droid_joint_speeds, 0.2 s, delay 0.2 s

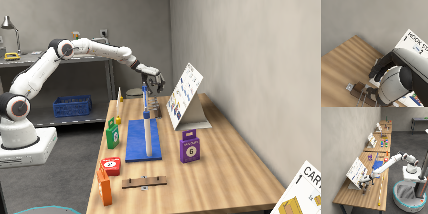R joints -43 46 62 -57 51 54, 732 492 99, 14 1 -99, 99 0 14, 27, tips 21 43 176, 33 90 178, 9 91 178, -14 57 94, -30 55 84. Torso joints 403. Base. Camera 607 -1439 616, 8 95 -31, 99 -10 -5

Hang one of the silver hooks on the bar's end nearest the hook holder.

[0.00, 0.07, 0.08, -0.08, -0.11, 0.20, 0.80, 0.000, 0.000, 0.000, 0.000, 0.000, 0.000, 0.000, 0.000, 0.000, 0.000, 0.000, 0.000, 0.000, 0.000, 0.000, 0.000, 0.000, 0.000, 0.00]
